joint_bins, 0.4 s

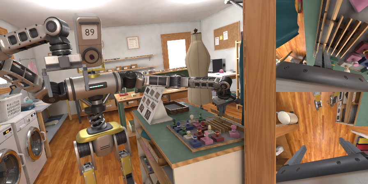R joints 137 36 -105 98 -51 99 -119, 378 -141 385, 0 0 -100, 0 100 0, 110. L joints 53 72 -48 50 -121 97 -39, 335 685 88, -29 21 -93, -24 -96 -14, 3. Torso joints 482. Base. Camera 991 -157 447, -90 41 -17, 43 90 -12

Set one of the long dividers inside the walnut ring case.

128 128 128 128 128 128 128 255 82 197 123 190 191 110 142 0 128 128 128 128
